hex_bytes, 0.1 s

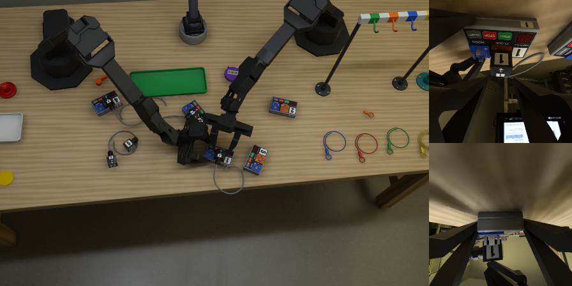R 78 1391 574, 78 61 -13, 17 0 99, 56. L 110 1333 552, -20 69 -70, 96 -2 -30, 36. Camera 1412, 6 92 40, 100 -7 0

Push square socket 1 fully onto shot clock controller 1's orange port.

80080080080080080038B7F57FA7E98088147F0BDF
